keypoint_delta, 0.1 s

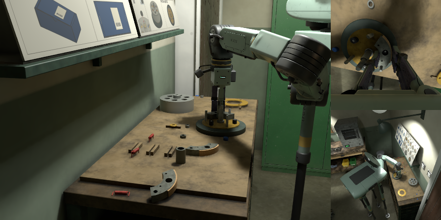R 177 326 1150, -1 100 0, -1 0 100, 30. Camera 1244, 0 27 96, 100 1 0

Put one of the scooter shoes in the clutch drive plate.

R501500500498500490498500510
